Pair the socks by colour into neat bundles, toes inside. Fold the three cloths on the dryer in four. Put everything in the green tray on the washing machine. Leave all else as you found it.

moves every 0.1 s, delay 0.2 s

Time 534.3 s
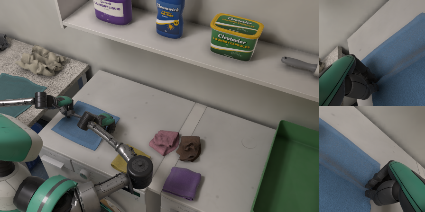C547 R438804492502600504546496589000t515537625i522550626m502549625r488547621l473549609e486758407 L393804517502600504450505414000t515464625i521450626m502449625r487453622l473451609e294760483

hold
R500501501 L500502501
R500497501 L500498501
R500491501500499500500 L500491501499499501500
R501484502500498500500 L500484500
R501478502 L500478500500499500500t506457477i497524488m503511494
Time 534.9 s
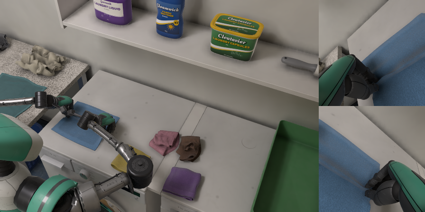C547 R438803492502600503546496589000t515537625i522551626m502549625r488547621l473549609e486758407 L393803518502600503450504413000t515464625i521450626m502450625r487453622l473451609e294760484

R501476502500499501500 L500476500500499500500
R501476503500499501500 L501475502
R503476504500499500500 L501476502t505457477m502512494
R503476504e499487502 L502476503500499500500
R502475504500499500500 L501476503
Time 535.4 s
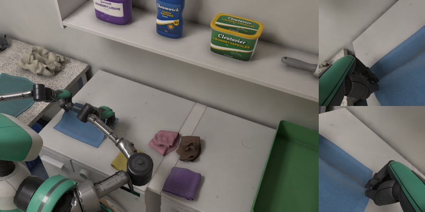C547 R439792493501600503544496590000t515537625i522551626m502549625r488547621l473549609e486754407 L393792518501600503451503413000t516463625i522450626m503450625r487453622l473451609e295757484

R503475505 L502476503e505489502
R503476506500499500500 L502475504
R503476507 L503476504500499500500
R503477507500499500500 L502477505
R504479507 L502479506
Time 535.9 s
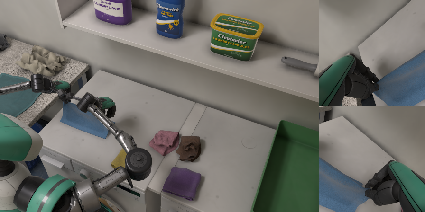C547 R440780496502600503543496590000t515537625i522551626m502549625r488547621l473549609e485749408 L394780520502600503452504412000t516463625i522449626m504450626r487453622l473451609e298752485

R503482506 L502482506
R502486505 L503487503
R502490504 L502490503
L501494501
hold
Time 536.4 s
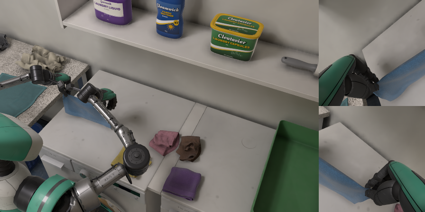C547 R442771500502600503542497591000t515537625i522551626m502549625r488547621l473549609e483745411 L396771522501600503453503412000t516463625i522449626m504449626r487453622l473451609e302749487

hold
hold
hold
hold
R500499500
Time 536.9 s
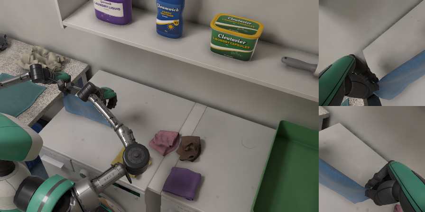C547 R442770500502600503542496591000t515537625i522551626m502549625r488547621l473549609e483745411 L396770523501600503453504412000t516463625i522449626m504449626r487453622l473451609e302749487

hold
hold
hold
R500500499 L500500500
R500503499502500499500 L500503500501499499500
R500506498504500498500 L499506499503499498500
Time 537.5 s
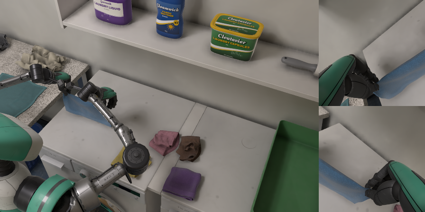C547 R442770500502600503542496591000t515537625i522551626m502549625r488547621l473549609e483745411 L396770523501600503453504412000t516463625i522449626m504449626r487453622l473451609e302749487

R499509498505500498500 L498509498505500497500t505457477
R499510496506500498500 L498510496506500497500
R496510492505500498500 L496510492505500497500
R494508488504500498500 L495508488504500498500
R492506484e505500492 L492505484503500499500
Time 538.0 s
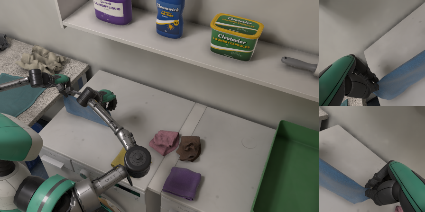C547 R442773499504599510542489590000t515537625i522551626m502549625r488547621l473549609e485747408 L395774522505599509454510412000t516463625i522449626m504449626r487453622l473451609e299751486

R491505483502500499500e505499492 L491505482
R492505483 L491505482e488498495
R492506484499500500500 L492506484
R493506485 L493506485499500500500
R492506485498500501500 L493507485498500501500
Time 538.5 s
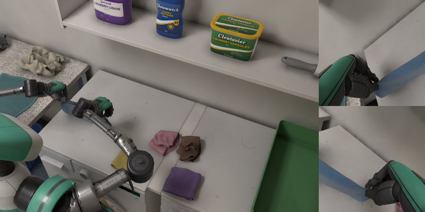C547 R438777492507599515541484590000t515538625i522551626m502549625r488547621l473549609e487748405 L392777515507599513454515412000t516463625i522449626m504449626r487453622l473451609e293752483

R492507485 L493507485
R493509486498500501500 L493508486498500501500
R494510487498500501500 L493510487498500501500
R494510487498500501500 L493511487498500501500
R494511487498500501500 L494511487498500501500
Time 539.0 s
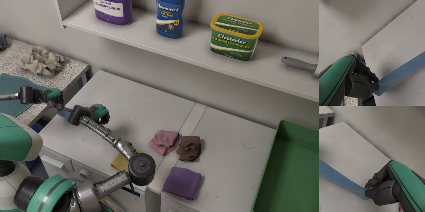C547 R434781484505599512542487590000t515538625i522551626m502549625r488547621l473549609e488750403 L388781507506599511454513412000t516463625i522449626m504449626r487453622l473451609e288753481

R494512488497500501500 L494511488498500501500
R494513488497500501500 L494512489498500502500
R494513489497500501500 L494513489497500502500
R494513489 L495514489497500501500
R495513490498500501500e501502498 L495514489497500501500
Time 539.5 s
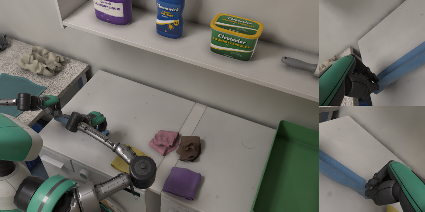C547 R431787477504600508542491590000t515538625i522551626m502549625r488547621l473549609e489752401 L385787500504600508454509412000t516463625i522449626m504449626r487453622l473451609e286755480

R495514490498500501500 L495514490
R495514491498500501500 L496514491498500501500
R495515491 L496514491
R496514492499500500500 L496514492
R497514492 L496514492
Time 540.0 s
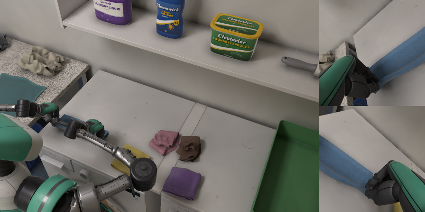C547 R429794472502600505542495591000t515538625i522551626m502549625r488547621l473549609e489754401 L382794495503600504454504411000t516463625i522449626m504449626r487453622l473451609e284757478

R497512494 L497512493
R497509495 L498509495
R498507497 L498507497
L499504498499500501500
Le500496501
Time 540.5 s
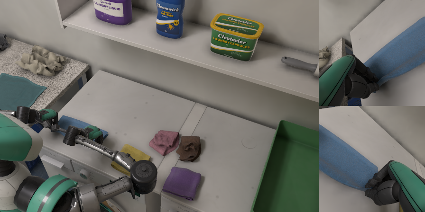C547 R427800469502600504542495591000t515538625i522551626m502549625r488547621l473549609e489757400 L381800492503600504454504411000t516463625i522449626m504449626r487453622l473451609e282759477

hold
hold
R500500499
Rt504535482i497480490m502494496r500503501l499502501 L499500500t504461480i497521490m501509494r500497500l499498501
R499500498t502514493i499498497m501506499r500508501l498509501 L499500499t501482492i499502498m500497498r500492500l498490501
R499500498t500489499i499518500m501517500r499524501l497523501 L499500498t500508499i499484501m500483500r500478500l498478501
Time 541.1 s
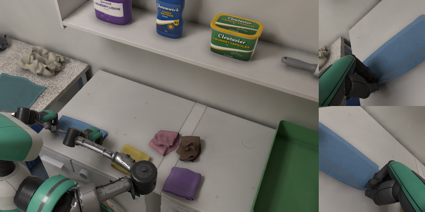C547 R427801469502600504542495591000t515538625i522551626m502549625r488547621l473549609e489757400 L381801492502600503454503411000t516463625i522449626m504449626r487453622l473451609e282758477

R498500497t500477500i499522500m501521501r499526500l501527499 L499500497t499518500i499481500m501478501r500477500l500477500
R499499497t500473501i499521499m501517501r500519499 L498500497t500522500i499481498m501481500l501485499
R499499497t500485500m501513500r501510499 L498499497t500513500i500490499m501492500r500493500l502493499
R499496498t500496500i500504499m500507500 L499496497501501500500t500503500
R499491498499500501500i500501500m500503500l500501500 L499491498i500501500m500501500
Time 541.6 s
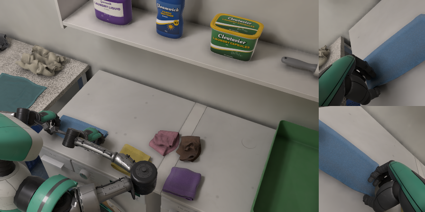C547 R426801468502600504542495591042t515517624i521575625m504572625r487575622l472578609e490757400 L380801491502600503454503411037t515479624i521428625m504426625r487428622l472426610e282758476

R499485499499499501500 L498485500501501500500i500501500
R500480499500498501500t500501500e501488498 L497479501
R499480500500496500500 L496478502500501500500
R498484501500493500500 L495482503500502500500
R497489503500491500500 L494486504500503500500
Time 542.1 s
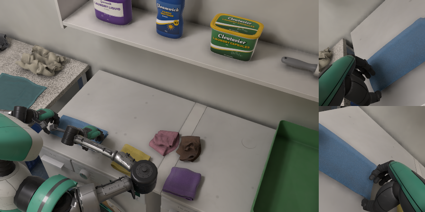C547 R426796467501600503541496591046t515516624i521578625m504577625r488578622l472580609e490755400 L379796490502600504453504412038t515480625i521427625m504427625r487427622l473425610e281756476

R497491505500488500500 L493488505500504500500
R496492506500485500500 L492489507500504500500
R495492508500482500500 L492490508500505500500
R494494508500481500500 L492491509500505500500
R494495509500480500500 L492492509500505500500
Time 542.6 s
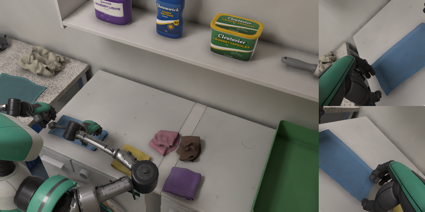C547 R425790469501600503524496597046t515516624i521578625m504577625r488578622l472580609e491752397 L376788493502600504448504414038t515480625i521427625m504427625r487427622l473425610e277754473

R494496509501480500500 L491492509500505500500
R494496510501480500500 L491492509500505500500
R494497509500480500500e501499498 L492493508500505500500
R494498508500482501500 L493494507500505500500
R494499508500483501500 L494495506500505500500
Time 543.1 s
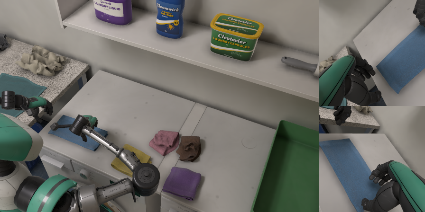C547 R421787474500600504486496599046t515516624i521578625m504577625r488578622l472580609e492753396 L371784498502600503440504420038t515480625i521427625m504427625r487427622l473425610e271752467

R494501507500483500500 L494495506500504500500
R493501508500483500500 L494495506499504500500
R493500508500484500500 L494495506499504500500
R493500508500484500500 L494495506500504500500
R493501508500483500500 L495495505500505500500
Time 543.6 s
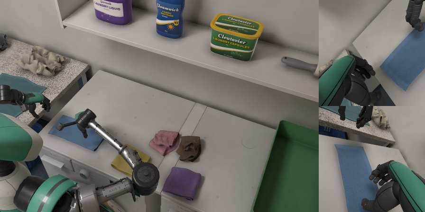C547 R418787478498600503457497590046t515516624i521578625m504577625r488578622l472580609e491755398 L368782501502600502434503425038t515480625i521427625m504427625r487427622l473425610e268752464

R492502508500483500500 L495496505500505501500
R492502508501484500500 L495496505500504501500
R492502508501484500500 L495496505499504500500
R492503508500483500500e493502512 L495496505499504500500
R491504508500483500500 L495497505500504501500
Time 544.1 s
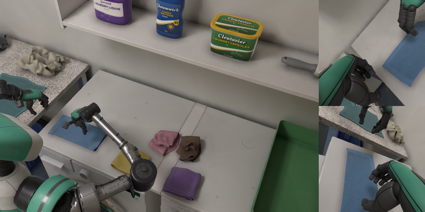C547 R414788482498600502435497576046t515516624i521578625m504577625r488578622l472580609e488757402 L366780503502600502429502430038t515480625i521427625m504427625r487427622l473425610e267751463

R492505508500484500500 L495498504500504501500
R492506508500485500500 L496499504499504501500
R492504507500486500500 L496498504499504500500
R493504506500488500500 L497499503500503500500
R495503504500491500500 L498499501500502500500
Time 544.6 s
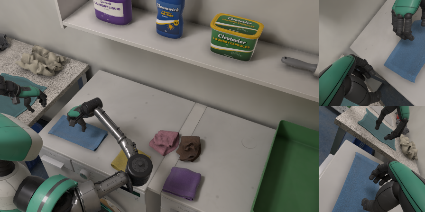C547 R410790486497600502416497555046t515516624i521578625m504577625r488578622l472580609e484759409 L363779506501600501424501435038t515480625i521427625m504427625r487427622l473425610e266751462

R498502502500495500500 L499500500
hold
R500500500
L500499500
hold
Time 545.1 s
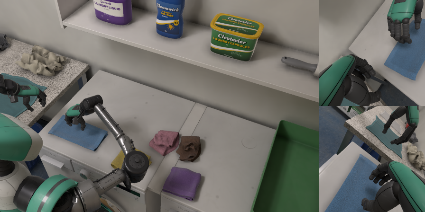C547 R408792488497600501410496543046t515516624i521578625m504577625r488578622l472580609e481760413 L363778507501600500422501438038t515480625i521427625m504427625r487427622l473425610e266751462

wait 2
R500502500t500495500i500505500m500506500r500505500l500504500
R500504501
R499508501r500504500l500504500
R498510501
R498513501
R498514502l500501500
